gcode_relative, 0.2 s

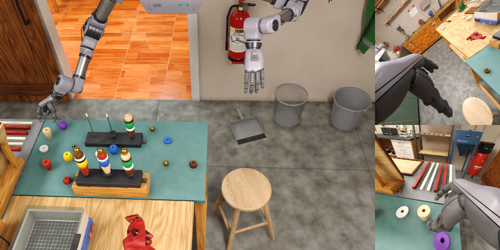R 334 -663 89, 51 -2 -86, -14 -99 -6, 37, tips 15 11 124, 24 82 125, 5 44 74, -11 40 66, -27 38 59. L 418 341 433, 0 0 -100, -100 0 0, 96, tips 15 12 123, 26 -105 124, 5 -106 125, -16 -106 122, -40 -102 103. Base. Camera 1636 211 1482, -67 -8 -73, -6 100 -5

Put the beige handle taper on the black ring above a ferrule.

T1 G91 G1 X8.0 Y-1.2 Z-8.0 A0.0 B0.0 C-0.5 S34.7
T1 M100 (thumb) 0.1 1.7 0.0
T1 M100 (index) -0.1 -3.5 -0.2
